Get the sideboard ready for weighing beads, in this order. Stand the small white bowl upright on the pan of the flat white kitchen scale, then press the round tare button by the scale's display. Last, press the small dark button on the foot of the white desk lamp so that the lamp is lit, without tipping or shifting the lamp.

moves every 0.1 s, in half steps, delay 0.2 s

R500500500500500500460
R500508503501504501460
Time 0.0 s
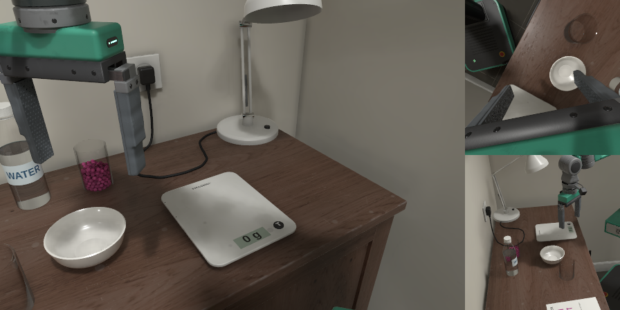C529 R458551337500600500402500521110e539470292

R500520503503510506460
R501538507506516511460
R503550509508522517460
R504560510511528520460
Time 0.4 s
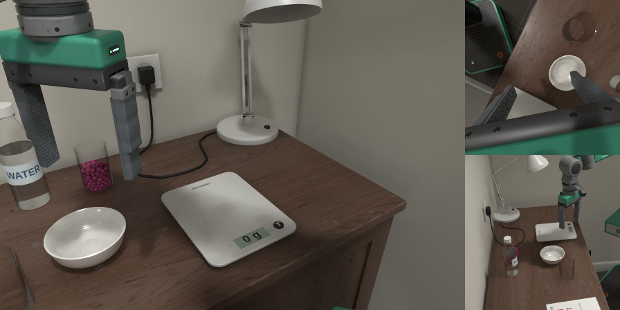C529 R458553338498600501403498525095e539470292

R506566511511530520460
R504566510510530521468
R501566513510528521500
R498560510508524520500
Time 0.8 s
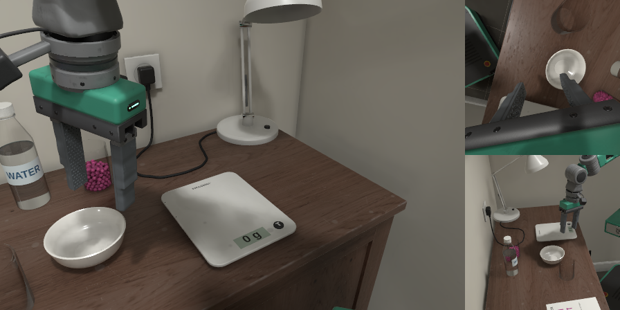C529 R459565340487599509410484541059e544468289

R496552510507520516500
R494540508506516514500
R493526507504512510500
R496516504503506506500
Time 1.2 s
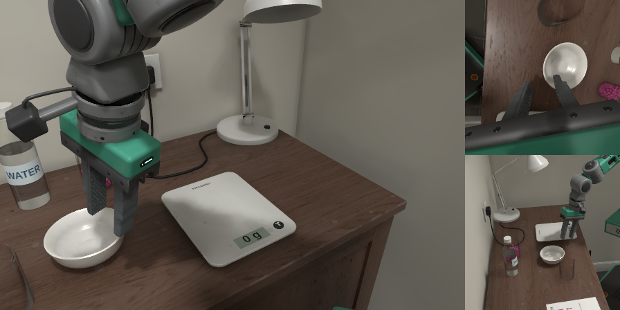C529 R458576342477596517421471554040e546468289

hold
hold
hold
R494516503
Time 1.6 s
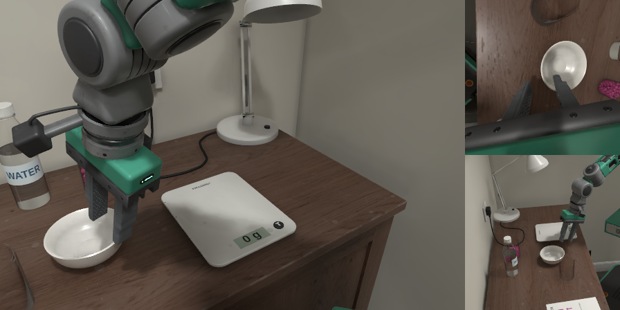C529 R458579343475595519423469556040e545469289

R489534506
R484552510499502501500
R483558511
R486556511
R487546510501500501460
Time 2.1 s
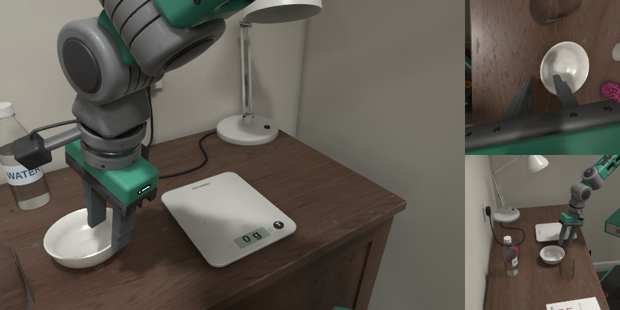C529 R456584344475595519423469556040e542471291

R491532508
R494524506
hold
hold
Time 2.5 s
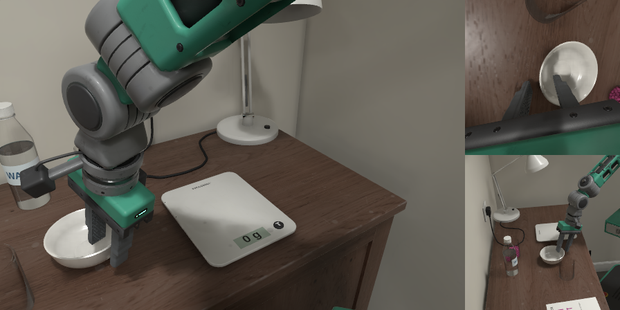C529 R453593346474595519424468556038e536474294

hold
hold
hold
hold
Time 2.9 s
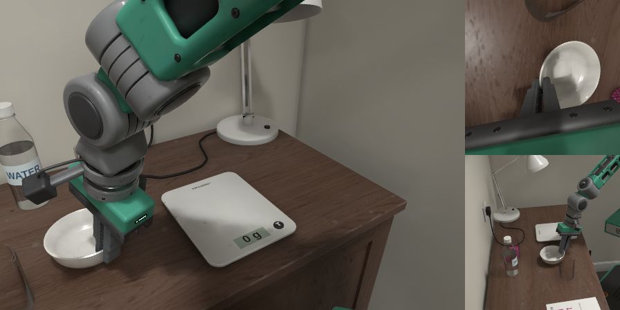C529 R453595346474595519424468556004e535475295

hold
R510480504
R521460510
R548444526
R577446539
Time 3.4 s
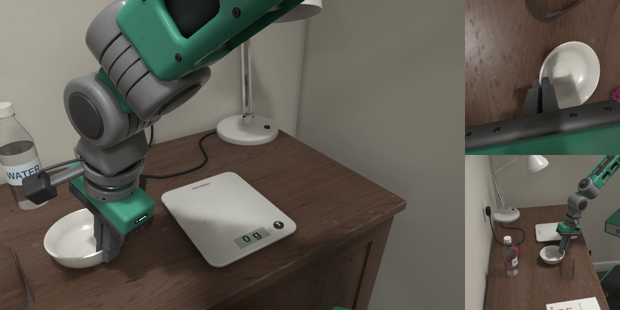C529 R454593346474595519424468556003e538473294

R600456550
R608466553
R614480556
R614490559
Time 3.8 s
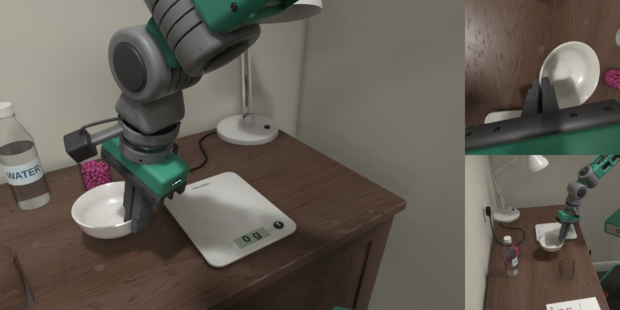C529 R469583354474595519424468556003e549468291

R614500559
R607508555
R594518548
R576524538
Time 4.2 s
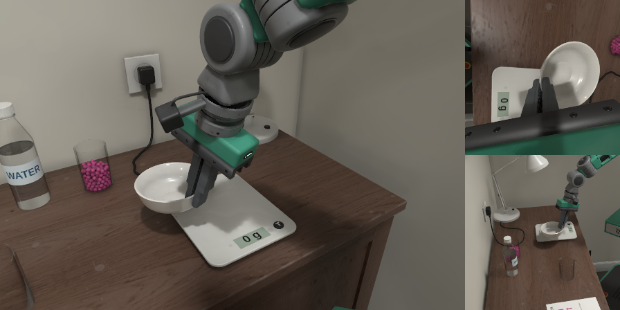C529 R490582364473595519424468556003e557467291

R549528525
R528526514
R513518507
hold
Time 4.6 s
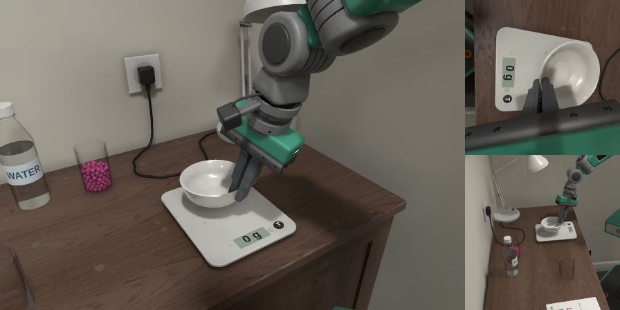C529 R503587371474595519424468556003e558468293

hold
hold
R499500499
R499502499
R500506500
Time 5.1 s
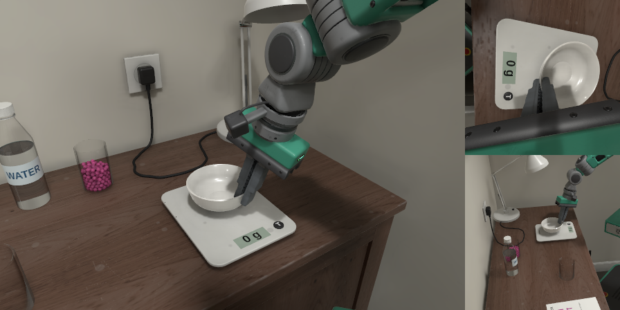C529 R504588372474595519424468556003e558468294

R500506500
R500506500
R500506500
R500508500
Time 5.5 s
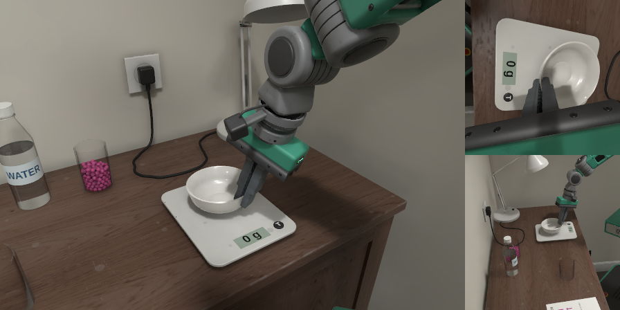C529 R504589372474595519424468556003e558468294

R500510500
R501510499
R500498500500500500500
hold
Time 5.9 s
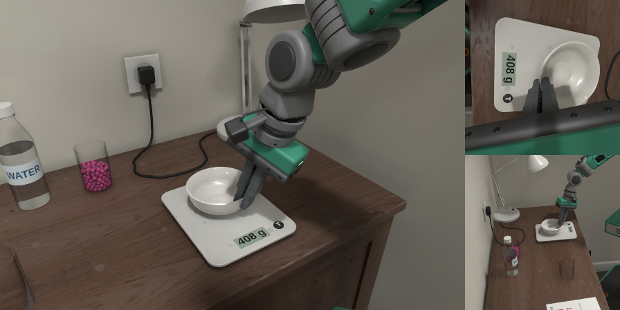C529 R504590372474594520424467556003e558468295

hold
hold
hold
hold
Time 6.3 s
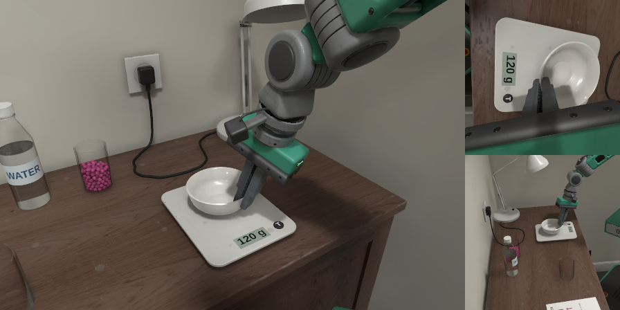C529 R504590372474595519424467556003e558468295

R501500499499500499521
hold
hold
hold
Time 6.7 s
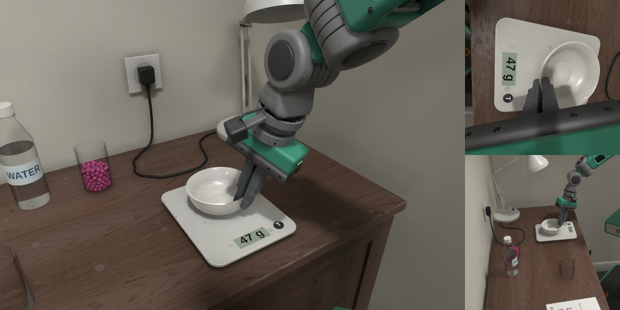C529 R504590372474595519424468556003e558468295

hold
hold
hold
hold
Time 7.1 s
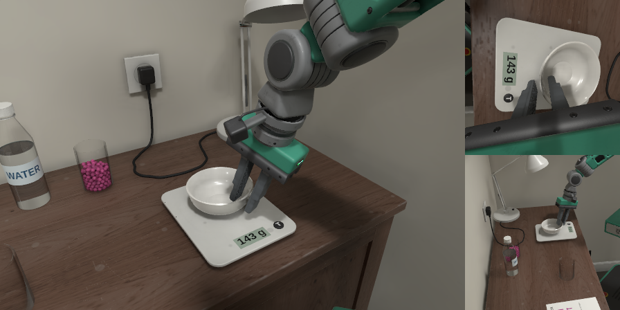C529 R504590371474595519424468556024e558468295

R501496499
R506482497
R514466492
R526450486
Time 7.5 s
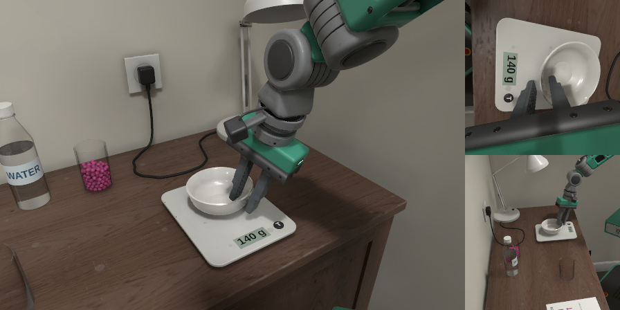C529 R505589371474595519424468556024e558468294

R540450481500498500475
R554482478
R558524479
R545554486
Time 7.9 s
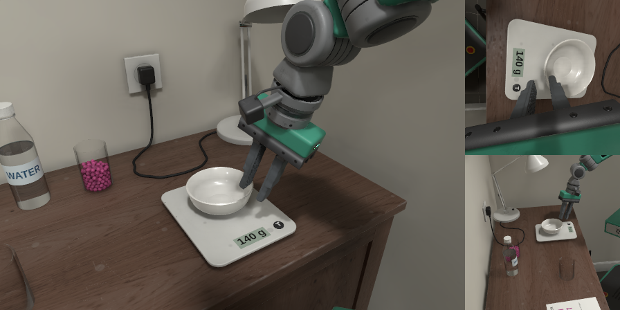C529 R510581369474595519424468556024e562466288

R526558495499500499500
R511550497
R503534500
R500516500
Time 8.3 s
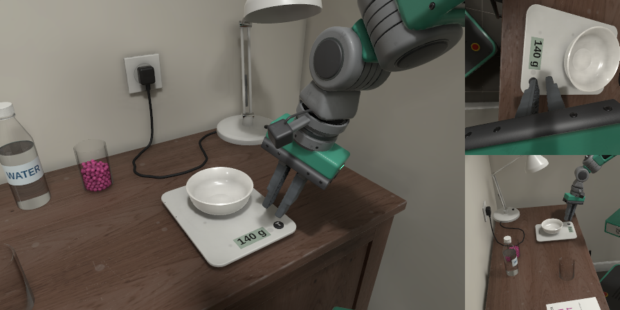C529 R518591366474595518423469556006e563467289

R500506500
hold
hold
hold
R500502500
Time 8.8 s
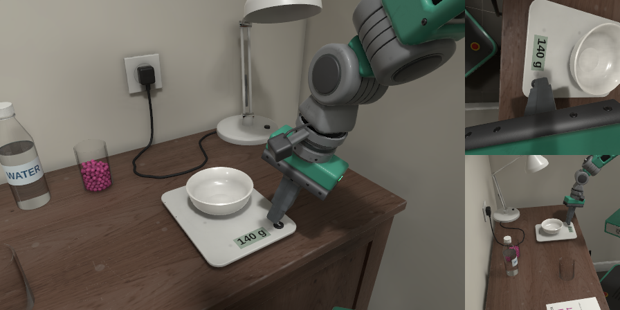C529 R518594366475595518423469556000e562467290

R499504501
R499508501
R497508500
R499508499
R500508500
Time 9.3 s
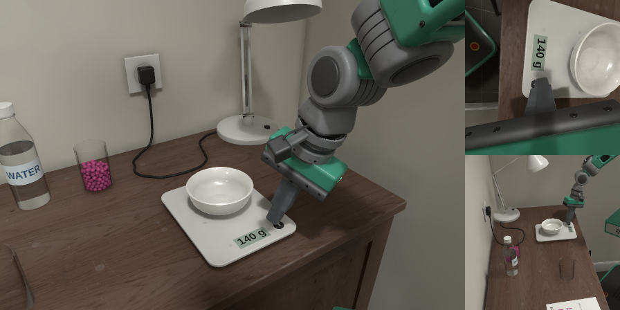C529 R517595366475595518423469556000e562467291

R500510500
R500512500
R500512500
R500500500
